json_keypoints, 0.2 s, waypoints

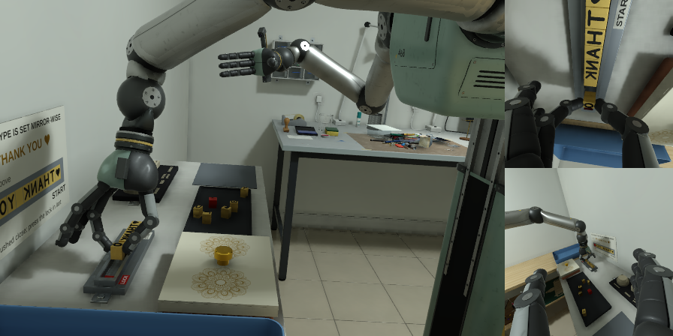R 454 -292 1124, 47 88 -7, 87 -47 -12, 126, tips 0 -75 145, 23 74 147, 0 74 147, -23 74 147. L 650 231 850, 8 34 -94, -100 3 -8, 13, tips 0 17 144, 23 -78 145, 0 -14 146, -23 -77 145. Base. Camera 474 819 1152, -5 -96 -27, -100 3 7
{"right": {"points": [398.1, -398.0, 1132.2, 390.8, -257.7, 1132.8, 518.1, -327.1, 1114.9], "thumb": [0.0, -75.3, 145.1], "index": [23.0, 73.6, 146.7], "middle": [0.0, 73.6, 146.7], "ring": [-23.0, 73.6, 146.7]}, "left": {"points": [640.3, 189.4, 962.1, 633.3, 231.1, 848.5, 666.5, 230.3, 851.1], "thumb": [0.0, 16.6, 144.2], "index": [23.0, -77.9, 144.8], "middle": [0.0, -14.4, 145.7], "ring": [-23.0, -77.0, 144.7]}, "base": [0.0, 0.0, 0.000]}

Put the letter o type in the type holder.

{"right": {"points": [398.0, -397.8, 1132.3, 390.7, -257.5, 1132.7, 518.0, -326.9, 1115.1]}, "left": {"points": [640.5, 189.7, 955.3, 640.2, 231.2, 842.2, 660.3, 230.6, 843.8], "thumb": [0.0, 9.6, 141.7], "index": [23.0, -78.0, 144.7], "middle": [0.0, -4.1, 141.7], "ring": [-23.0, -77.9, 144.4]}}
